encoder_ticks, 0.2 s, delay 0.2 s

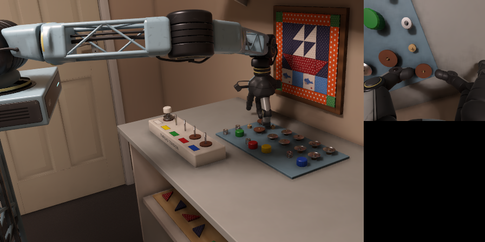R joints 19 89 75 70 -84 76 -29, 864 202 21, 0 0 -100, 18 98 0, 47, tips 0 -37 158, 30 124 157, 0 34 160, -30 124 157. Torso joints 572. Base. Camera 351 -1066 541, 15 93 -35, 98 -19 -8
2259,3064,2898,2845,1093,2909,1721,47,0,-37,158,30,124,157,0,34,160,-30,124,157,572,0,0,2048

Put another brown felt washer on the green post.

2258,3064,2898,2845,1093,2909,1720,38,0,-33,158,30,124,157,0,28,160,-30,124,157,572,0,0,2048
